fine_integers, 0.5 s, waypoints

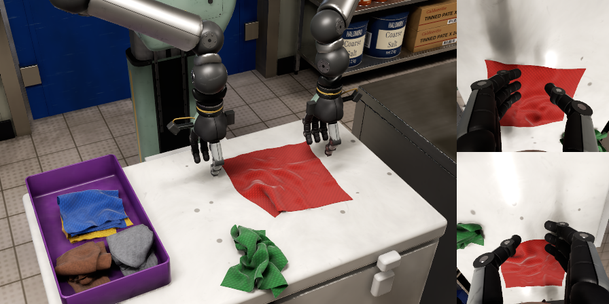R 515 -111 951, -2 -1 -100, -100 7 1, 40, tips 0 -29 145, 23 28 147, 0 28 147, -23 28 147. L 547 184 934, 0 1 -100, 100 -8 0, 40, tips 0 30 145, 23 -28 147, 0 -28 147, -23 -28 147. Base. Camera 1491 -527 1780, -72 34 -60, 43 90 0
51507,-11150,95051,21304,-22885,-102,3979,0,-2942,14517,2303,2787,14683,0,2806,14694,-2303,2802,14676,54669,18420,93408,-23045,-21221,-76,4011,0,2981,14531,2303,-2796,14666,0,-2800,14699,-2303,-2761,14706,0,0,0

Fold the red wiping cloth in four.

53107,-3579,90358,21172,-22924,-321,4051,0,-3017,14512,2303,2844,14676,0,2818,14688,-2303,2813,14670,55299,17612,90231,-22993,-20987,53,4024,0,2996,14525,2303,-2831,14721,0,-2812,14692,-2303,-2845,14721,12,-1,-1
